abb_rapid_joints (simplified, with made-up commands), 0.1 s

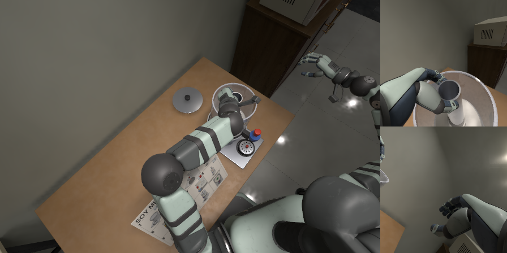R joints 151 97 56 106 35 -13 -87, 519 -396 407, 64 33 -70, 66 23 71, 32, tips 12 16 104, 18 62 105, 4 61 105, -10 62 102. L joints 137 9 68 102 46 3 30, 511 -103 368, 8 -58 -81, -99 -13 -1, 45, tips 13 -10 104, 20 -68 105, 5 -67 105, -8 -36 47. Torso joints 695. Base. Camera 183 192 1030, 39 -12 -91, -36 -93 -3
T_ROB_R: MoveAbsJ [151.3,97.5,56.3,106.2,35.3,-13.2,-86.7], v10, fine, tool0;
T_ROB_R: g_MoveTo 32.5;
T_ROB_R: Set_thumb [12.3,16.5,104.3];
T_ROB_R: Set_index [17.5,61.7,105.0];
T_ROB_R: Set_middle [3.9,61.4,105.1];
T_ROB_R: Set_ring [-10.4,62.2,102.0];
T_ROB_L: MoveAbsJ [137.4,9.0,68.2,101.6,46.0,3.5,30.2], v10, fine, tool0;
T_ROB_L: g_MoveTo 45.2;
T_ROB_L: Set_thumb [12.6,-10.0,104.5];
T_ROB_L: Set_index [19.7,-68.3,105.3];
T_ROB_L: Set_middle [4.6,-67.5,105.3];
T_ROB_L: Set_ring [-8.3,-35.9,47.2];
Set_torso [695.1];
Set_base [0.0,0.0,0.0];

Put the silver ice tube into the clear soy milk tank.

T_ROB_R: MoveAbsJ [151.3,97.5,56.3,106.3,35.3,-13.1,-86.7], v10, fine, tool0;
T_ROB_R: g_MoveTo 32.6;
T_ROB_R: Set_thumb [12.1,16.0,104.2];
T_ROB_R: Set_index [17.5,61.8,104.9];
T_ROB_R: Set_middle [3.8,61.5,105.1];
T_ROB_R: Set_ring [-10.4,62.1,102.0];
T_ROB_L: MoveAbsJ [137.0,9.2,67.8,102.3,45.7,4.3,30.4], v50, fine, tool0;
T_ROB_L: g_MoveTo 30.4;
T_ROB_L: Set_thumb [15.4,-33.4,100.4];
T_ROB_L: Set_index [18.8,-56.0,103.5];
T_ROB_L: Set_middle [5.4,-55.4,102.2];
T_ROB_L: Set_ring [-8.2,-35.5,47.1];
Set_base [0.0,-0.2,0.0];
